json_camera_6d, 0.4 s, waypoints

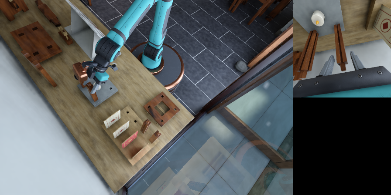R -281 -51 797, -53 67 52, 68 70 -22, 50. Camera 919, 12 -41 -90
{"arm": {"position": [-0.281, -0.051, 0.797], "rotation": [0.516, -0.233, 0.824, 0.676, 0.702, -0.225], "gripper": 0.050}}

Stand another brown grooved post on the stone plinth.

{"arm": {"position": [-0.276, -0.061, 0.781], "rotation": [0.525, -0.223, 0.821, 0.666, 0.709, -0.233], "gripper": 0.050}}
